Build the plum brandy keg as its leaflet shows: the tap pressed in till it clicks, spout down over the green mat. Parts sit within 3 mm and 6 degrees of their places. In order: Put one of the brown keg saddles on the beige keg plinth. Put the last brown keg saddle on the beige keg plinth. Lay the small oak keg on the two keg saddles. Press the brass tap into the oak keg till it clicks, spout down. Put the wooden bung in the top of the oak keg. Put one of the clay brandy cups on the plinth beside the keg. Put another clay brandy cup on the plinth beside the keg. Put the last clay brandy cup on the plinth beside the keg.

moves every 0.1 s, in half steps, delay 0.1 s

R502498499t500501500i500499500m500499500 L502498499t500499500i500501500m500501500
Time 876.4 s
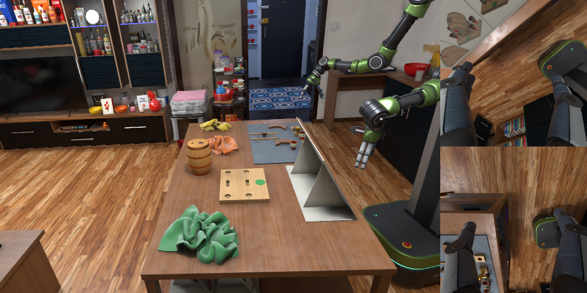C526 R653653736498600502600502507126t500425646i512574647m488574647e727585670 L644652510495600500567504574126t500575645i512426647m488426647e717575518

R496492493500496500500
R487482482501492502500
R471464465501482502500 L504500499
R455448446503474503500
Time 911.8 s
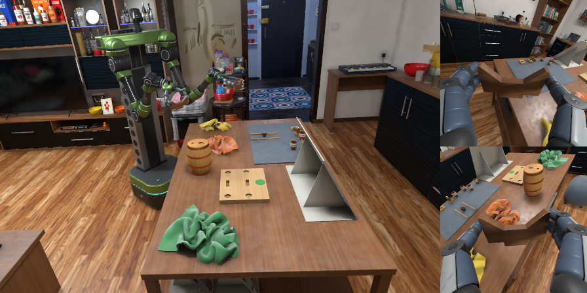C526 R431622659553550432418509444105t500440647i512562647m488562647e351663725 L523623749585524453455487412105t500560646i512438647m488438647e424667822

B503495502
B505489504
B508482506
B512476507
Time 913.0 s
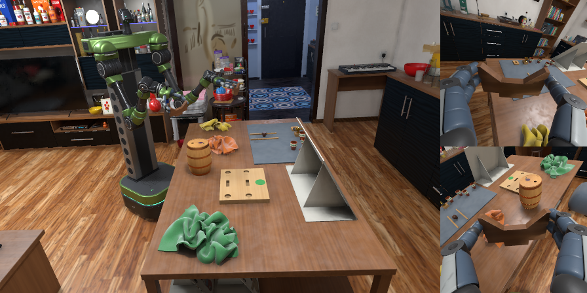C526 R434622628558550436423509437105t500440647i512562647m488562647e348663690 L518623725589524461463487408105t500560646i512438647m488438647e415667792

B532437521
B533435522
B534434522
B535433522
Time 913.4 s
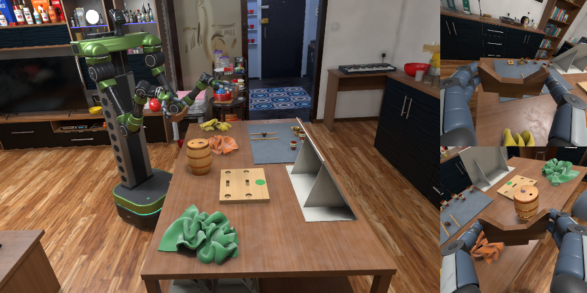C526 R438622605562550440427509432105t500440647i512562647m488562647e348663662 L516623707591524466468487406105t500560646i512438647m488438647e408667768

B535432523
B536432523
B535432523
B535433522
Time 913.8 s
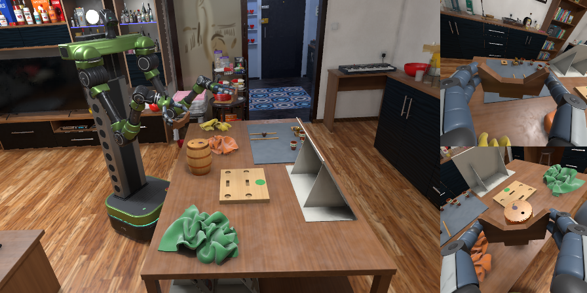C526 R444622581566550444432509428105t500440647i512562647m488562647e350663632 L514623688593524472475487404105t500560646i512438647m488438647e403667742

B533435522
B533437521
B531440520
B530443519
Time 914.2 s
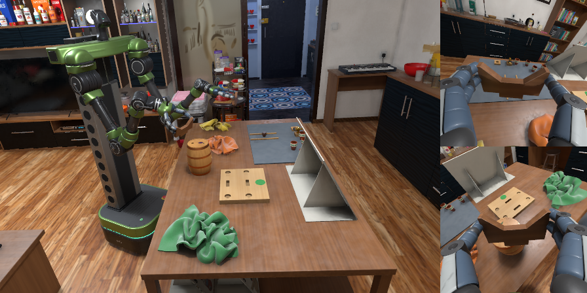C526 R450622558569550448436509423105t500440647i512562647m488562647e354663603 L514623669595524478481487403105t500560646i512438647m488438647e400667716

B527446518
B525450517
B523454515
B521459514
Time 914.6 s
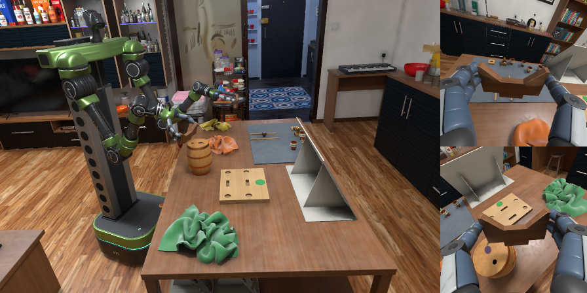C526 R457622540572550452440509420105t500440647i512562647m488562647e359663579 L515623654596524483486487402105t500560646i512438647m488438647e398667694

B518464512
B515470510
Li500530501m500536501 B513476508
B510482506
